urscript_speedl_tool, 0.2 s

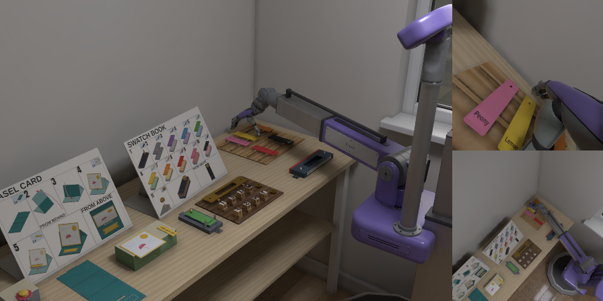R 85 1098 2390, 5 100 3, -82 2 57, 93, tips 15 -24 115, 21 118 110, 4 120 114, -12 119 111, -28 114 89. Base. Camera 1135, 0 45 90, 100 0 0

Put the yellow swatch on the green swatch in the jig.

speedl(in_tool([0.014, 0.004, 0.050, 0.00, 0.00, 0.00]), a=5)
rq_move(0)
set_thumb([0.000, 0.000, 0.000])
set_index([0.000, 0.000, 0.000])
set_middle([0.000, 0.000, 0.000])
set_ring([0.000, 0.000, 0.000])
set_little([0.000, 0.000, 0.000])
set_base([0.000, 0.000, 0.00])
